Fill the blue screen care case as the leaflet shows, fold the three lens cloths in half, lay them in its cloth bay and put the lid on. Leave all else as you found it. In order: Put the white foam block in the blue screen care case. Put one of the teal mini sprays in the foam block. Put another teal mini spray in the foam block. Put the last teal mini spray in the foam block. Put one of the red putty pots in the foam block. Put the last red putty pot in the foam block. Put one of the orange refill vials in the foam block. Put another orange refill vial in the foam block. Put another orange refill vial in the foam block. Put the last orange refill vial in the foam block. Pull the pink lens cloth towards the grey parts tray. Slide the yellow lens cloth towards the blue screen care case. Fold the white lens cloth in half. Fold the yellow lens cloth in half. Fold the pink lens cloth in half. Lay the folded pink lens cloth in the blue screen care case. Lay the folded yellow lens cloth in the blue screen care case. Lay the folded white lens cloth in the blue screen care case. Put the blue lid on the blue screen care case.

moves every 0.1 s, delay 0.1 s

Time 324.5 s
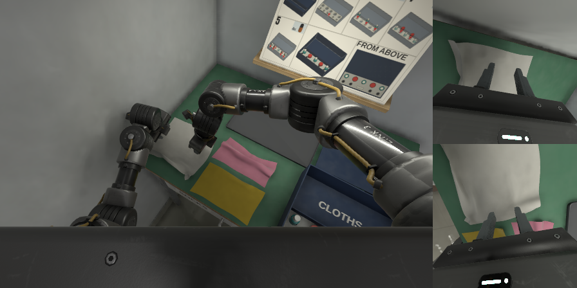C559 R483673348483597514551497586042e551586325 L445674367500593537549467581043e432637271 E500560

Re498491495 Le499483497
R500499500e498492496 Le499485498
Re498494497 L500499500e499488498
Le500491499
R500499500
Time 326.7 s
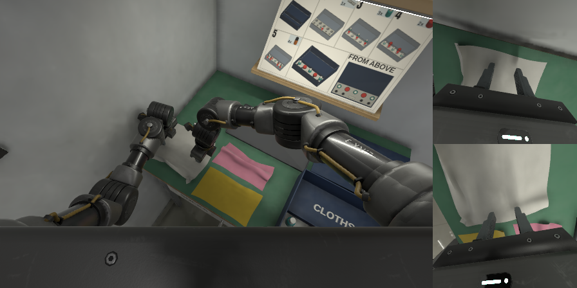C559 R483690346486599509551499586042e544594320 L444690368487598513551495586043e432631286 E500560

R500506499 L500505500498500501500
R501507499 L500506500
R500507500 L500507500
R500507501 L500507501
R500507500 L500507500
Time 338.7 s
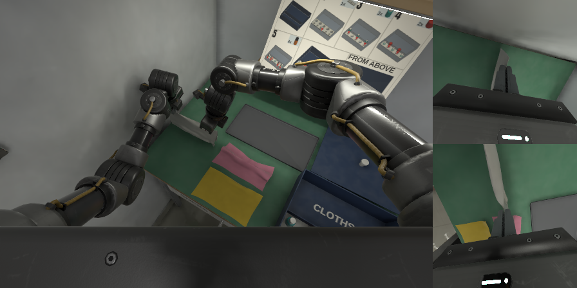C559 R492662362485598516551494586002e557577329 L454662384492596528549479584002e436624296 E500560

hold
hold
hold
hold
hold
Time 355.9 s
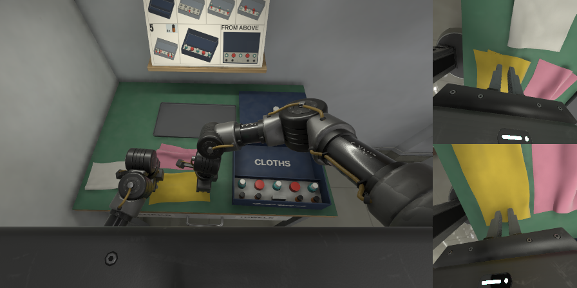C559 R484690315486599501503499600014e549596320 L439690316493600501503499600014e420642242 E500560

R500501492 L500502491
R500501496 L501501496
hold
hold
hold
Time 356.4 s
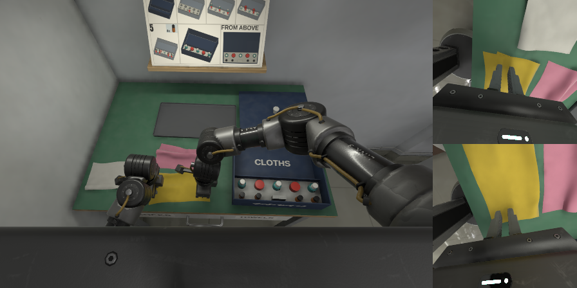C559 R484691311486599500503500600014e549598319 L439691312493600500503500600014e419642238 E500560

R500505500 L500505500
R500509500 L500510500
R501511500 L500512500
R500509500 L500509500
R500507501 L500507501
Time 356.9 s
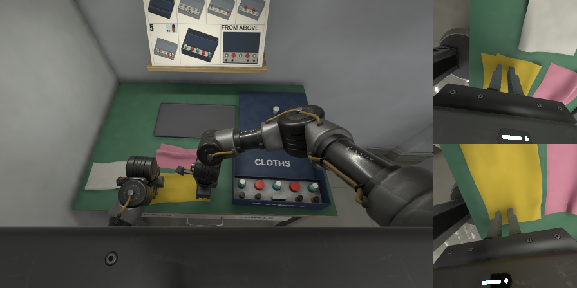C559 R484694311486599500503500600014e549599318 L439694312493600500503500600014e420642238 E500560

R500506501 L500506502
R500503502 L500504505
R500501503 L499501507
R500501505 L499501509
R500501506 L499501510
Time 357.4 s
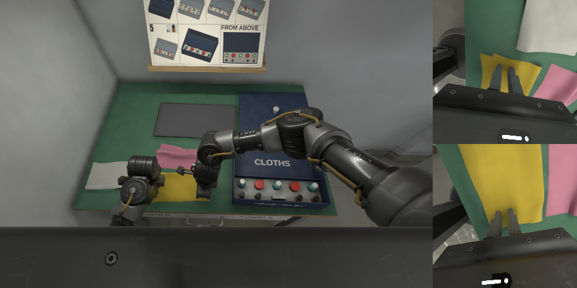C559 R484695312486599500503500600014e549600318 L439696314493600500503500600014e422642239 E500560

R499501506 L499501510
R499501505 L499501509
R499501505 L499501509
R500501505 L499501508
L499501506
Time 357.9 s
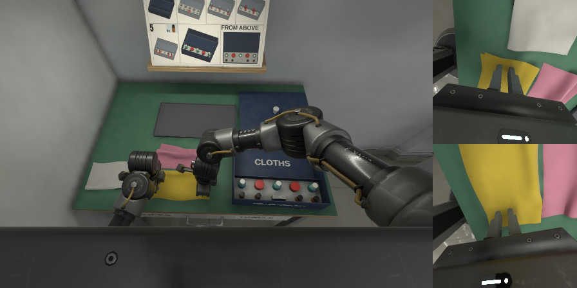C559 R483695314486599500503500600014e548600318 L439696318493600500503500600013e423642243 E500560

R500501503
hold
L500501501
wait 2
R500497501 L500497501
R500492501 L500492501
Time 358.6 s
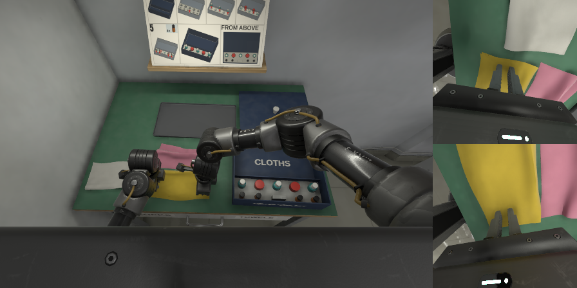C559 R483695315486599500503500600014e548599318 L439696319493600500503500600014e423642244 E500560

R500489503 L500489503
R500487505500500500505 L501487505500500500505
R500487512 L501487511
R500486519500500500510 L502486519500500500511
R501485528 L502484527
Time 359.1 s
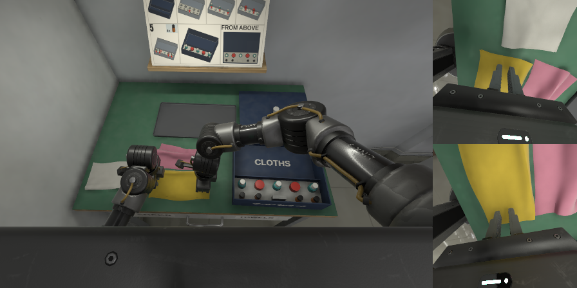C559 R483690317486599500503500600019e549597320 L439691320493600500503500600014e422642246 E500560

R501483534500500500508e499480511 L503482533500500500507
R500486538501499501500e497481510 L504485537500501500500
R499491540502498501508 L505491540501503500508
R500496541503498501500 L505496541501504500500
R500498542503498501508 L505498541502504500508
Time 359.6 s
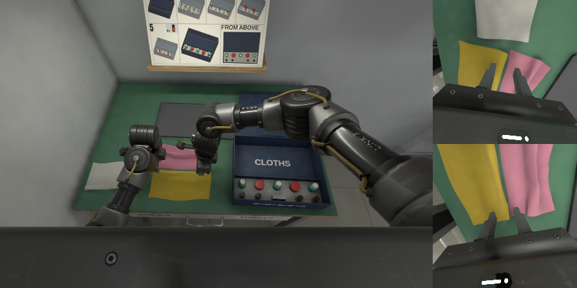C559 R484684332486599501502499600040e548589323 L441684336493600500504500600040e426640261 E500560

R500498542503497502500 L505498542502504500500
R499499541503497502505 L505498541502504500505
R500499536503497501500 L504498537502504500500
R500499531502498501503 L503498531502503500503
R499498523502499501500 L503499523501502500500
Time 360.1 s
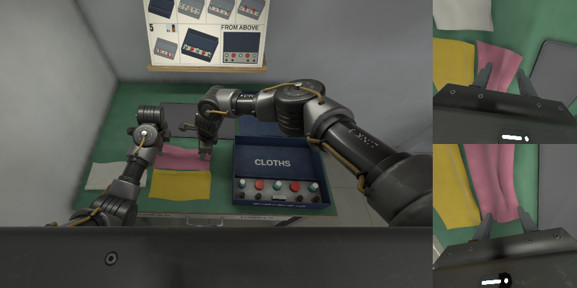C559 R484683351483599505497495600053e543586324 L443683355493600503511498599053e432635277 E500560

R499499517 L502499516
R499499509501499500500 L501499509501501500500
hold
hold
L500500499500500500500
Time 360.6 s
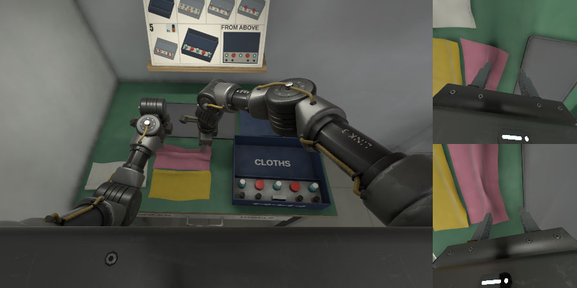C559 R483683359483598506496493600056e539585323 L444683362493600504513497599056e434632284 E500560

hold
R501502500 L500502500
R501508500e501506501 L500507500e500507500
R500514500e501513501 L501514500e500514500
R499517500e501517501 L501518500e500519500
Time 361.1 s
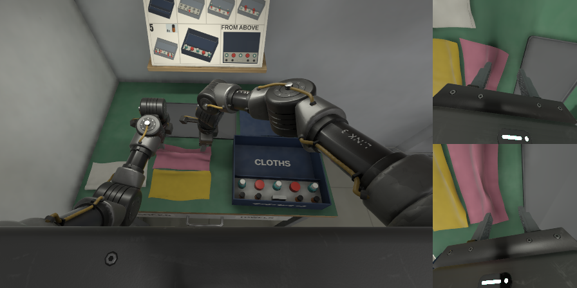C559 R484683359483598506496493600056e539585323 L444684362493600504513496599056e434632284 E500560

R499513500e501513501 L500513500e500514500
Le500507500
hold
hold
hold
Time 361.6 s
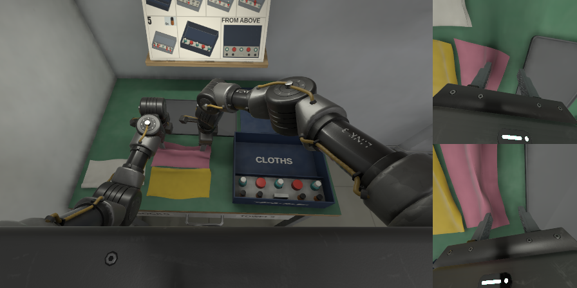C559 R483683359483598506496493600056e539584323 L444683362493600504513497599056e434632283 E500560

hold
R502502501500502500500 L501503501499499500500
R503504501499503500500 L502505502499497500500
R504505501499504500500 L503506502499496500500
R504505501499503500500 L503506501499497500500
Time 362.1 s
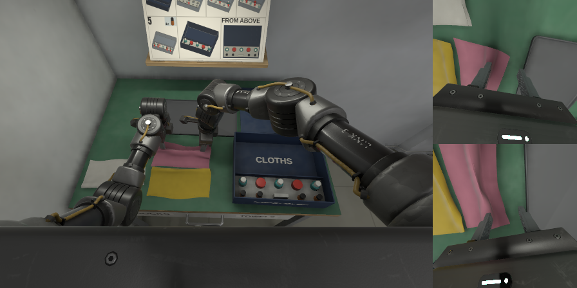C559 R484684359483598506498494600056e539585323 L444684362493600504512497599056e435632284 E500560

R503505500 L502507501499498500500
R502506500500502500500 L501507501
R500507500 L500507500500499500500
R500508500 L500507500
R500508500 L500508499
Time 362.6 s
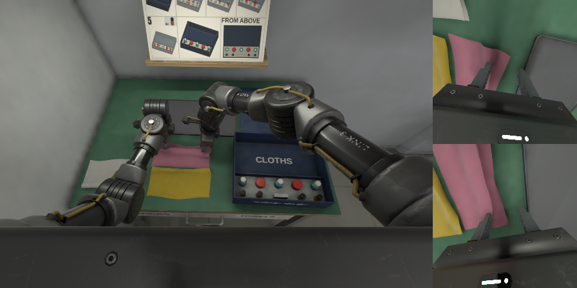C559 R485686359483598506502494600056e538587322 L445687363493600502508498600056e436631286 E500560

R500508499 L500508500
hold
hold
hold
hold
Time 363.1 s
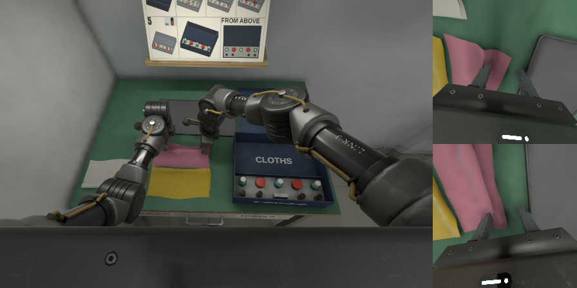C559 R485689359483598506502495600056e536588321 L445689363493600502508498600056e436631286 E500560

R500502502500500500495 L500502501500500500495
R500502503500500500489 L500502502500500500489
R500502504 L500502503
R500502504501500500483 L499501504501500500495
R500502505 L500501505
R500502505501500500478 L500501505500500500494
